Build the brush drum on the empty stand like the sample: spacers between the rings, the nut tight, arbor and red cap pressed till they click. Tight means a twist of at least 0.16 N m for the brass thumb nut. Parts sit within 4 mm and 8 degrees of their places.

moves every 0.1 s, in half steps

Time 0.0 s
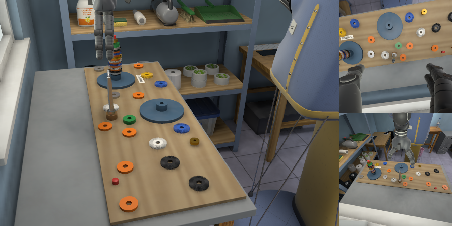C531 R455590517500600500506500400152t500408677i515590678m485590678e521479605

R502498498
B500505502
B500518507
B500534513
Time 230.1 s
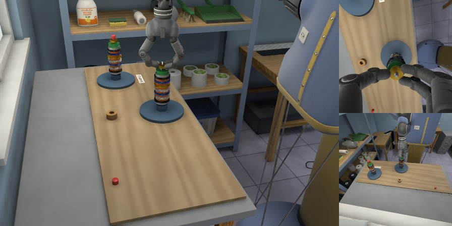C531 R499616532500600499600500495019t500478658i515521659m485519660e525493632

R502498500500600498500e494516506
R502498500500600498500
R502498500500600500500e496514508
R502498500500600500500
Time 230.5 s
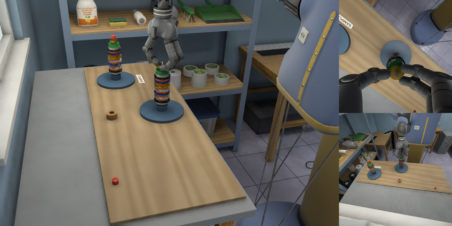C531 R499616532500600500572500430019t500478658i515521659m485519660e524495633

R504496500500600500500
R504498500500600498500e495518510
R504498500500600498500
R504498500500600500500e497514510
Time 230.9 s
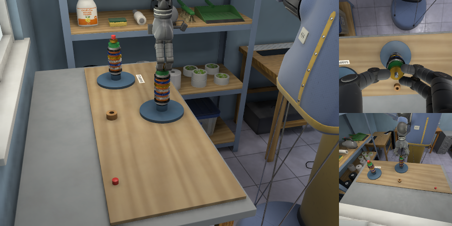C531 R499616532500600500508500400019t500478658i515521659m485519660e523498634

R504498500500600500500
R504498498500598500500e498510508
R504498498498584500500e508486500
R504496498498568500500e512478495
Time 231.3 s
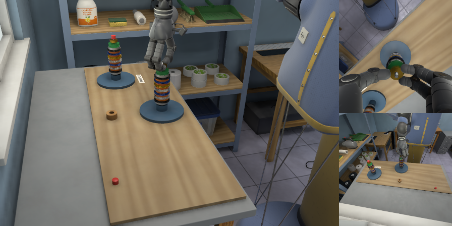C531 R500616533500600500447500415019t500478658i515521659m485518660e523498634

R504496498500550500500
R504498498500536498500
hold
R502498498500508500500
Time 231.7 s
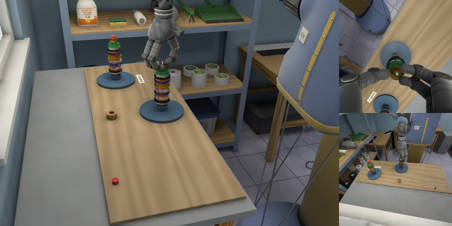C531 R500616532500600500431500428019t500478658i515520659m485519660e524497634

hold
hold
hold
R502498498500510500500
R502498498500516500500e502500506
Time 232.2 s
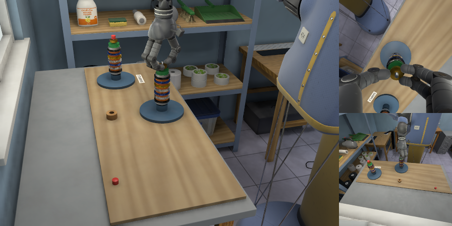C531 R500616532500600500429500429019t500478658i515520659m485519660e524497634

R502498498500518500500
R502498498500518500500
R500498500500514500500
R500498500i500492496m500488493
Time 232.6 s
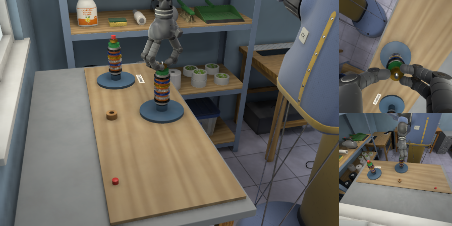C531 R500616532500600500422500437019t500478658i515519659m485520660e524497633

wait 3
R500496500t500506497i500496498m500493497
Rt500499500i500499500m500499500
R500494500t500498500i500501500m500501500
R500490500t500498500i500503500m500502500
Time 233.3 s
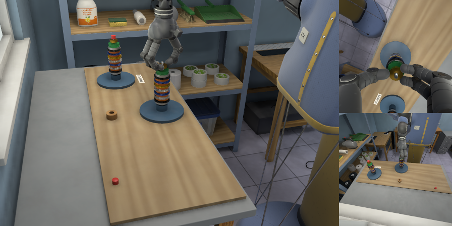C531 R500616532500600500422500438023t500475658i515520660m485521660e524496633

R500474500t500497500i500504500m500504500
R500452494t500496500i500505499m500505499
R495438474500496502500t500497500m500504500
R487440449500492500500i500503500e498466458
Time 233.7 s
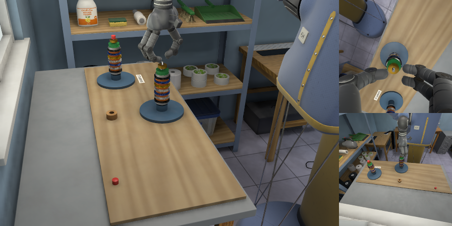C531 R499606529500600500423499437031t500472658i515525659m485526660e526493633

R477472417500488500500e476476427
R470506397500484500500t500500501e457496406
R468530392500482500500e448512397
R466536394500482500500e450518399
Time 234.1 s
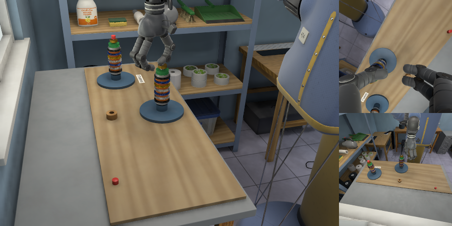C531 R493608509501600500430501428032t500471659i515526660m485526660e519490614

R470542395500482502500e453526400
R472546397498482502500e455532400
R470548397498482502500e461532402
R468548398498482502500e465534400
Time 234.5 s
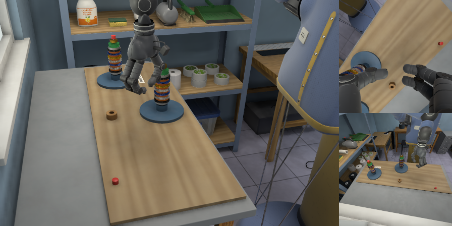C531 R486618487501600500440501420032t500472659i515526660m485526660e510494591

R470550397498482502500e469538400
R468550398498482502500e473540399
R469550400498482502500e476540397
R469550400498482502500e482542395
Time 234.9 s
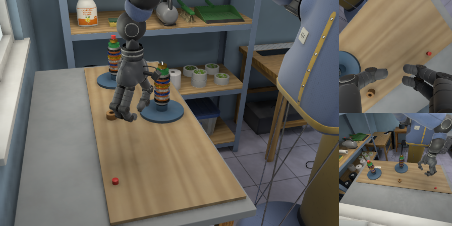C531 R480629466501600500451501413032t500472659i515526660m485526660e506501569

R471550399498482502500e486544395
R471550399498482502500e490548394
R469550400498482502500e496546392
R469552400498482502500
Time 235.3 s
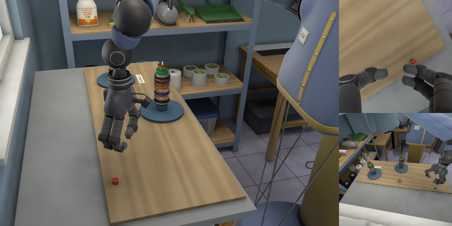C531 R474640445501600500463501407032t500472659i515526660m485526660e505510546

R473558409500484504500
R476562425500488504500
R486562455498492502500
R493552484
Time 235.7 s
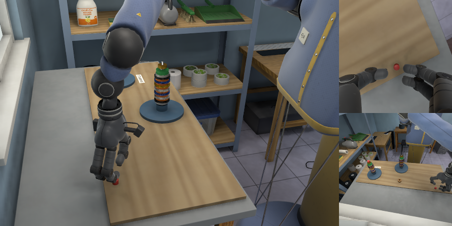C531 R470652432501600500470501405032t500472659i515526660m485526660e506521528

R500532500
R502510502
hold
hold
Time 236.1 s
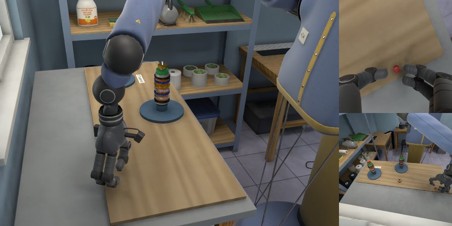C531 R470655432500600500470500405032t500472659i515526660m485526660e504524528

hold
R500500500
hold
hold
R500498502
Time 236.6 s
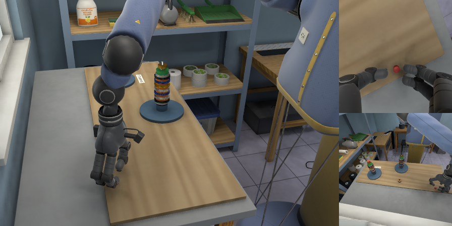C531 R470655432500600500470500405032t500472659i515526660m485526660e504524529

hold
hold
hold
R502514500t500506500i500496501m500495500e499512490
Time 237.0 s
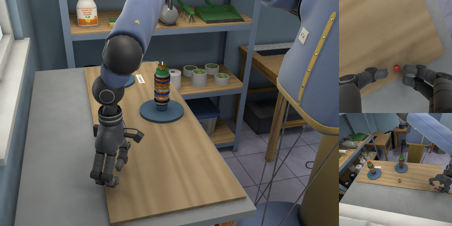C531 R470656432500600500470500405032t500472659i515526660m485526660e504524529

R500530500e497522488
R500530500i500495500m500495500
R500516500t500503500i500495500m500495500
R504506500t500502500i500495500m500495500
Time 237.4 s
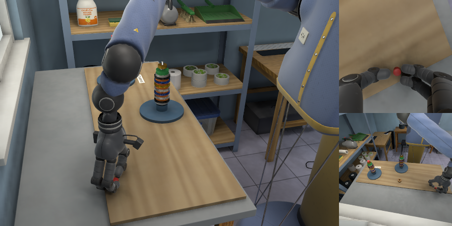C531 R469661433500600500470500405021t500477659i515521660m485521660e504527528

R504500500t500503500i500495500m500495500
Rt500503500i500495500m500495500
Rt500504500i500495500m500495500
Rt500504500i500495500m500495500
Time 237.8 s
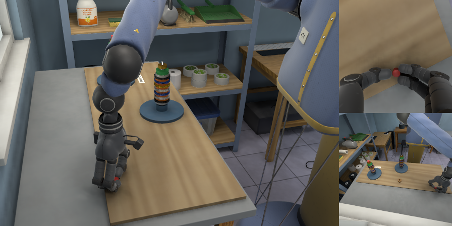C531 R469661433500600500470500405011t500481659i515515660m485515660e504527528

Rt500504500i500495500m500495500
Rt500499499i500500499m500495500
Rm500495500
Rt500502498i500497498m500500499
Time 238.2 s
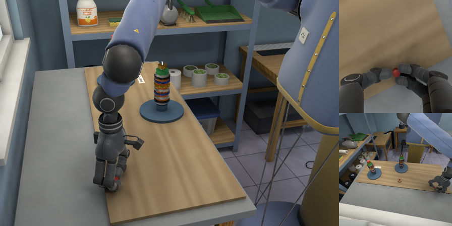C531 R469661433500600500470500405008t500481659i515514660m485509660e504527528

Rt500505498i500496499m500500499
R504498498t500504499m500501499
R504496498m500499499
hold
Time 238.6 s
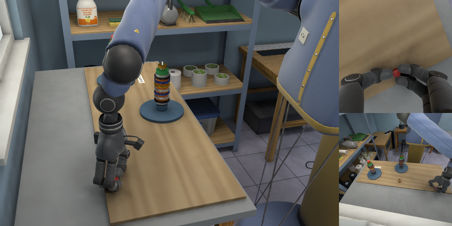C531 R470661432500600500470500405006t500483658i515514661m485510660e504527528

Ri500496498
hold
hold
R502490500
R504480500
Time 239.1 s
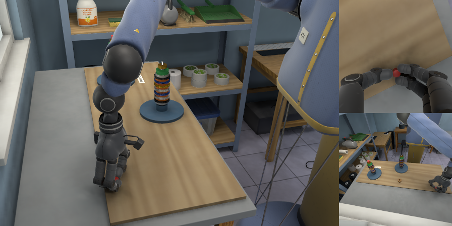C531 R470661432500600500470500405006t500483658i515513661m485510660e504527528

R506464508500498502500
R509450522500496500500
R517440553500490500500e501448552
R528438579500486500500e500438576
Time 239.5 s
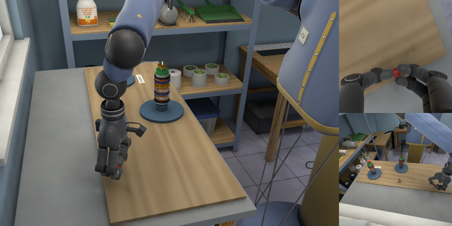C531 R471652438500600500474499404006t500483658i515513661m485510660e504519534

R533436594500484500500e501438592
R535436596500484498500t500503499e505440596
R533438596502482498500i500495497
R533438594502482498500m500498499
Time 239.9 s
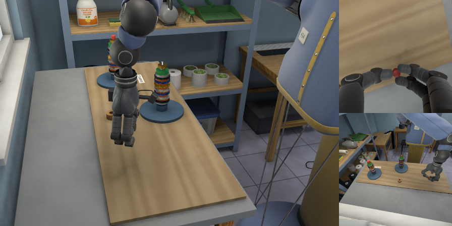C531 R477639457499600499485499401006t500483658i515513660m485510660e505505555

R535440592502482498500
R533438594502484498500e523448593
R533438596502484500500e529446591
R533436596502482500500e533448594
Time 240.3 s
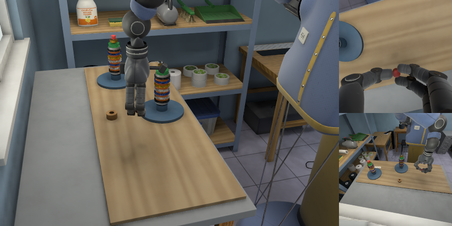C531 R483627477499600499497499400005t500483658i515513660m485509659e510493576

R535438594502482498500e535454594
R535440594502484498500e541458592
R533440596502484498500e545460594
R533442596502482498500e549464593
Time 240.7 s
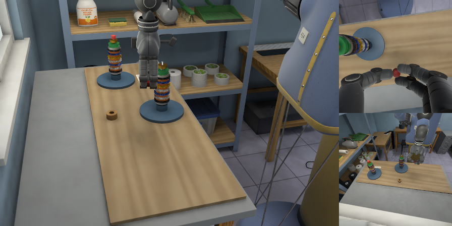C531 R490614498499600499509499400005t500483658i515513660m485509659e518483597

R535444598502482498500e551466595
R535450598502482500500t500504498i500495497m500499500e553474595
R535458600502482500500e553480595
R533470596502484498500e551490589
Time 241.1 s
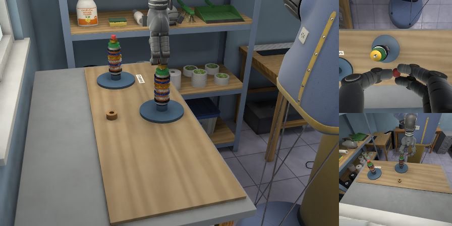C531 R496604519499600499522499403005t500484658i515513660m485510660e530477618

R528486579502488498500
R521502557502490500500
R511510527
R504508508
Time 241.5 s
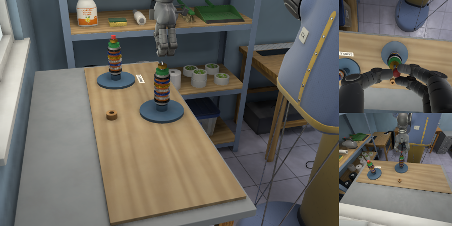C531 R500604532499600499529499404005t500484658i515513660m485510660e535477630

hold
hold
hold
hold
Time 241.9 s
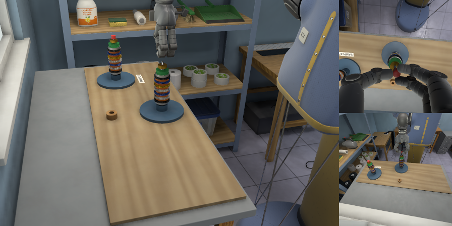C531 R500604532500600500529500404005t500484658i515513660m485510660e535478629

Rt500502499i500496498
R502498498
hold
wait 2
R502510500502500500500
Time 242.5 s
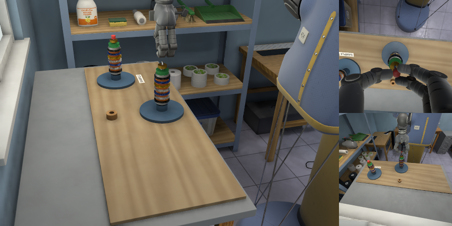C531 R500604532500600500529500404005t500483658i515513660m485510660e535478629

R500522500
R500524500
R500518498
R504514498e494508500
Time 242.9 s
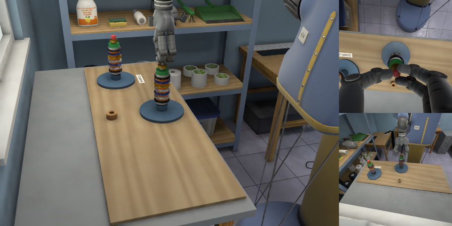C531 R500609532500600500529500404005t500483658i515513660m485510660e533480628

R504512498500500500500
R502508498
hold
R502502500t500503499i500495498m500500501
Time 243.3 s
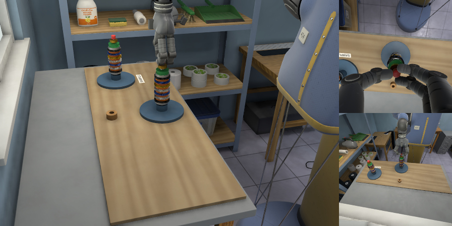C531 R500611532500600500529500404005t500483658i515512660m485509660e532481628

Ri500496498
hold
Rm500499499
Rt500502499i500497499
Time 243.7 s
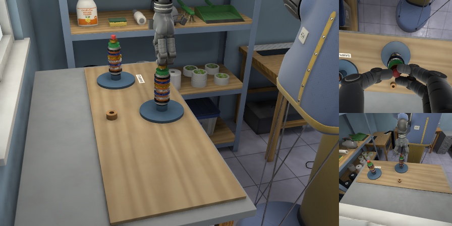C531 R500611532500600500529500404005t500483658i515512660m485510660e532481628

R504496498t500501500i500499500m500499500
R504494498t500499500i500501500m500501500
Rt500498500i500502500m500503501
R502492498t500497499i500503499m500504500
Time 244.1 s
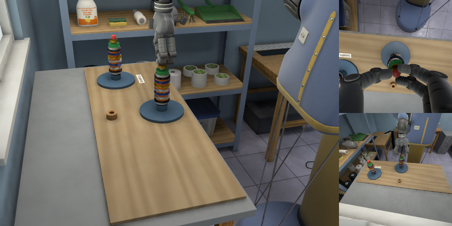C531 R500611532500600500529500404008t500481659i515514660m485511660e532481628

R504480496t500496499i500504499m500505500
R504470494t500497500i500505500m500509500
R504474492t500499501m500506500
R504486492
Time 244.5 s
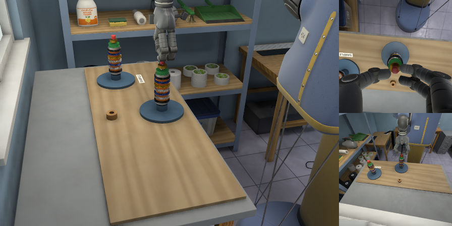C531 R500607531500600500529500404018t500478659i515519660m485519660e533479628

R502494494t500501500
R502496496
hold
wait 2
Rt500504500i500496500m500495499
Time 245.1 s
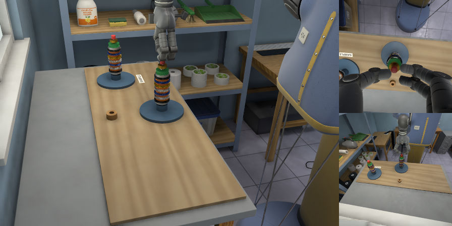C531 R500606531500600500529500404017t500479658i515519660m485519660e533479628

Rt500505500i500495500m500495500
Rm500495500
Rt500504500i500495500m500495500
Rt500503500i500495500m500495500
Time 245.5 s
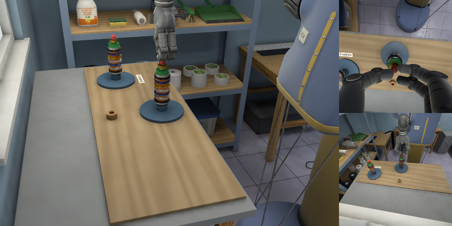C531 R500606531500600500529500404005t500485659i515513660m485513660e533479628

Rt500503500i500495500m500495500
Rt500504500i500495500m500495500
Rt500504500i500496500
R502500498t500504500
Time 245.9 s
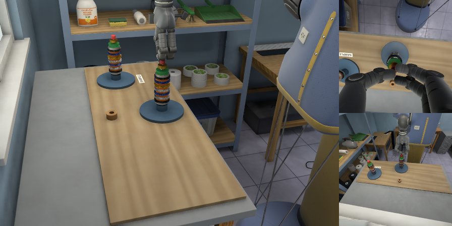C531 R500606531500600500529500404000t500489659i515508660m485507660e533479628

R502510498t500501499i500498499m500498499
R502522498t500508495i500493496m500492496e490512499
R502526498t500515489i500487492m500486492e488512499
R504522498t500519486i500484489m500484489
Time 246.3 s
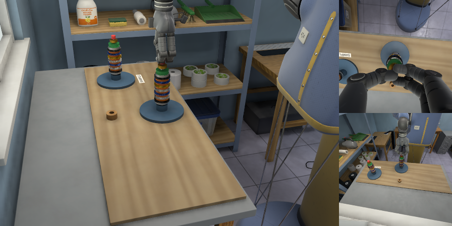C531 R500610531500600500529500404000t500495654i515503657m485503658e532479627

R504524498t500516490i500486492
R502530498m500487492
R502530498t500514493
R504532498
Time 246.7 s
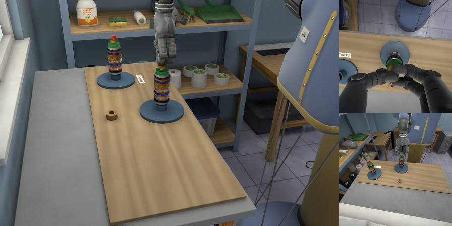C531 R500611531499600500529501404000t500496652i515502655m485502656e531480627

hold
R504532498
Rm500488494
hold
R504530498t500513494i500488495m500488495
R504516498t500503506i500500505m500500505
R502496500t500477521i500522516m500522516
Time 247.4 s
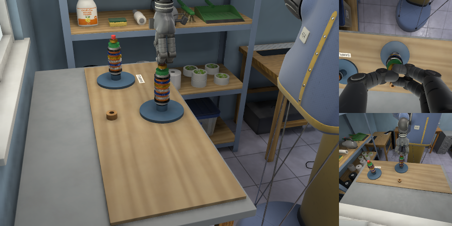C531 R500610531500600501529501404000t500495654i515503658m485503658e531480627

R502462502t500460523i500538519m500538519e521484513
R502432504t500449520i500544517m500544517e535468514
R504414504t500450511i500530508m500531508e541462516
R506412502t500481502i500516503e539464512
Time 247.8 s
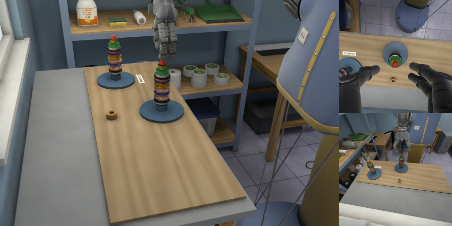C531 R500596532500600500529500404081t500443676i515547678m485547678e537475629

R504428500t500499500i500506501e530472506
R502450498
R500472498t500505500
R502486498
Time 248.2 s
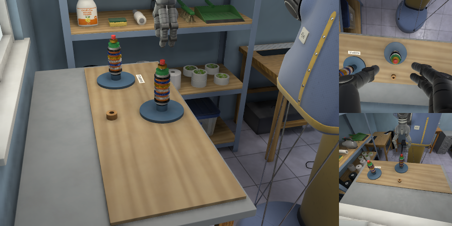C531 R500587532500600500529500404080t500447676i515550678m485550678e543470630

hold
hold
hold
hold
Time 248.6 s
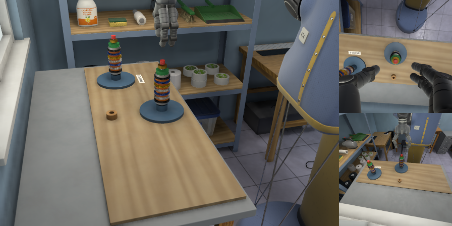C531 R500587532500600500529500404080t500448677i515550678m485550678e543470630

hold
hold
hold
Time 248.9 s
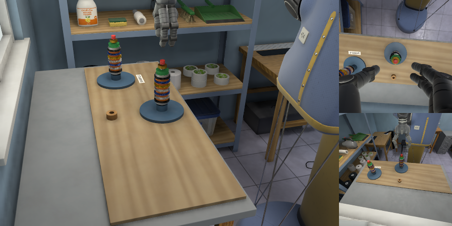C531 R500587532500600500529500404080t500448677i515550678m485550678e543470630

hold
hold
hold
hold
hold
hold
hold
hold
hold
R502498498
done
